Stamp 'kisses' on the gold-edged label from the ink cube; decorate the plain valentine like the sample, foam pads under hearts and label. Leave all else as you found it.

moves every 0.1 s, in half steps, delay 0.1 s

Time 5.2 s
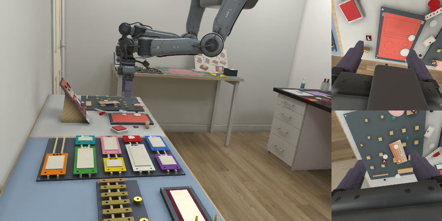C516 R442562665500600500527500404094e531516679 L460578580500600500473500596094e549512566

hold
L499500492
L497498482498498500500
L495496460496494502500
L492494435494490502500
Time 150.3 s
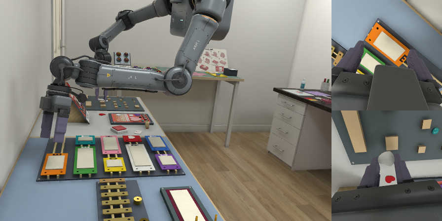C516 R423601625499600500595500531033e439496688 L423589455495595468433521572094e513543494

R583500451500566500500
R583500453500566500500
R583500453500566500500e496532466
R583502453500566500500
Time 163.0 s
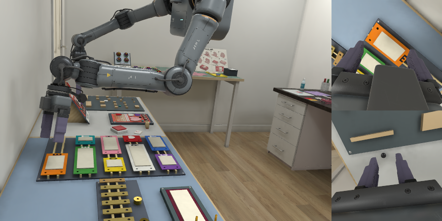C516 R380603661501600500528500404038e437495687 L422589455495595468433521572094e513543494

R495504508
hold
R498500498
hold
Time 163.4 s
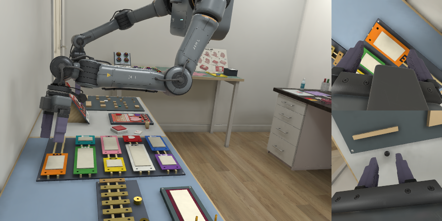C516 R379604663500600500527500404038e437495686 L422589455495595468433521572094e513543494

hold
hold
hold
R500500498
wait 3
R500500500500500500485
hold
hold
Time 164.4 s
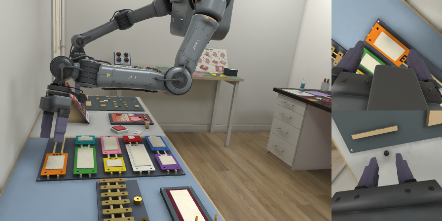C516 R379604662500600500527500404038e437495686 L422589455495595468433521572094e513543494

hold
hold
hold
R500508500
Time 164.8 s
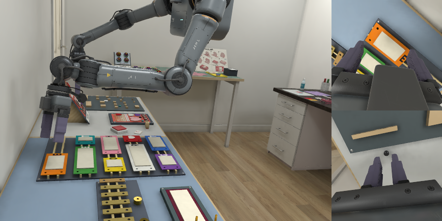C516 R379604662500600500527500404023e437495686 L422589455495595468433521572094e513543494

R498522500
R500532500
R500532500
R500526500
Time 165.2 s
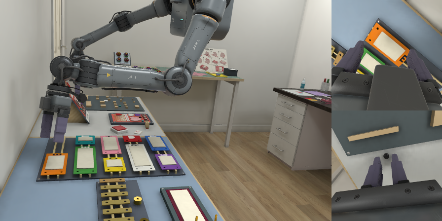C516 R379609662500600500527500404023e437498683 L422589455495595468433521572094e513543494

R500518500
R500510502
hold
hold
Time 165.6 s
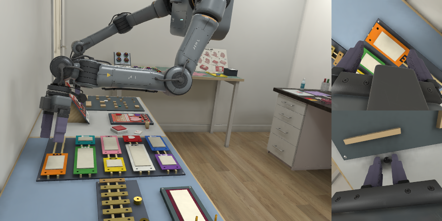C516 R379613662500600500527500404023e436500681 L422589455495595468433521572094e513543494

hold
R500500500500500500486
hold
hold
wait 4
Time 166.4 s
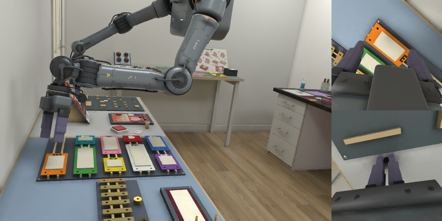C516 R379613662500600500527500404012e436500681 L422589455495595468433521572094e513543494

hold
R500494500500500500496
R500484500
R502474496
R511466489500498498500
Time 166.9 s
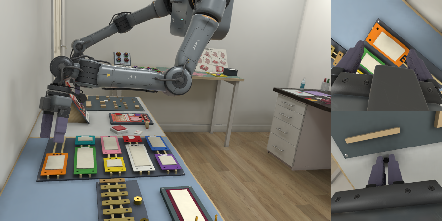C516 R379610662499600500527500404012e437499682 L422589455495595468433521572094e513543494

R524460473500494498500
R539458454500492500500e506474530
R554468437500490500500e506478524
R567486424500486500500
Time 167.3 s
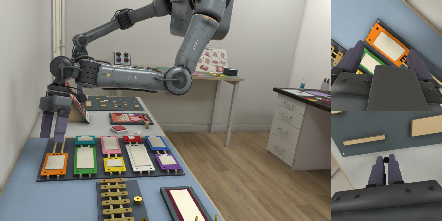C516 R384603656500600500531500405012e438494688 L422589455495595468433521572094e513543494

R576498415500484498500
R576502413500484498500
R574502413500484500500
R576500415500486500500e489512477
